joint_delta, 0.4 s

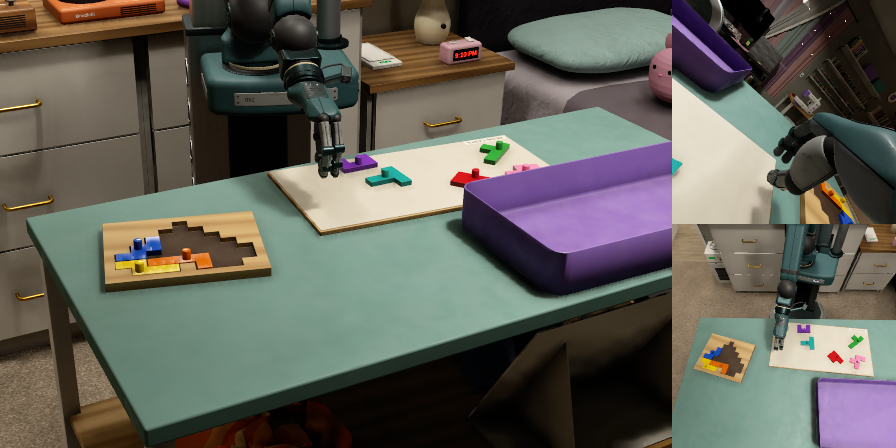R joints -2 16 125 -17 -3, 616 36 71, 33 -2 -94, 94 8 33, 20, tips 15 29 124, 24 64 125, 6 65 125. Torso joints 485. Camera 2045 -248 712, -87 18 -45, 20 98 1

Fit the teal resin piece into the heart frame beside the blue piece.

R388459473722523501t500501500i500500500m500500500
